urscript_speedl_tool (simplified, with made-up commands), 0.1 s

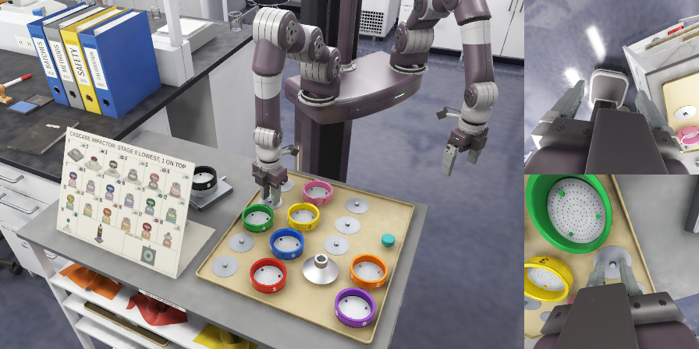R -8 853 964, 0 100 2, -74 -1 68, 30. L 539 770 990, 0 100 0, -87 0 -49, 94. Base. Camera 877, -2 62 78, 100 4 0

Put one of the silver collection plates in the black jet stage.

right: speedl(in_tool([0.000, 0.000, 0.000, 0.00, 0.00, 0.00]), a=5)
right: rq_move(232)
left: speedl(in_tool([0.000, 0.000, 0.000, 0.00, 0.00, 0.00]), a=5)
left: rq_move(0)
set_base([0.000, 0.000, 0.00])
